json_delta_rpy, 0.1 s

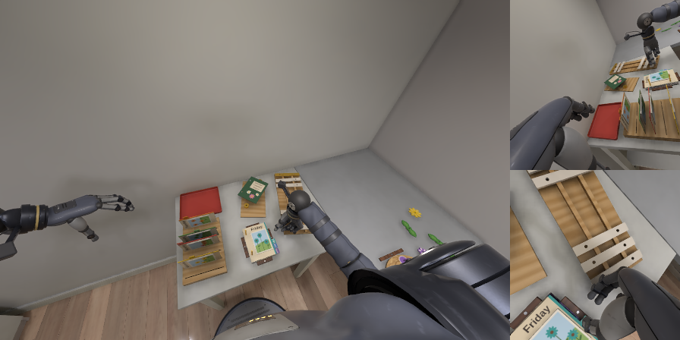R 386 -223 69, -6 61 -79, 12 -79 -61, 26, tips 15 26 124, 24 67 125, 6 67 126, -10 40 66, -21 39 60. L 484 314 281, 0 -24 -97, -51 84 -21, 96, tips 15 12 123, 21 -106 124, 4 -106 125, -13 -107 122, -28 -104 102. Base. Camera 125 -25 771, 64 -21 -74, -31 -95 0

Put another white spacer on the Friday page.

{"right": {"position": {"x": 4.5, "y": -6.9, "z": 5.5}, "rotation": {"roll": -3.3, "pitch": -1.3, "yaw": 5.2}, "grip": 0.29}}
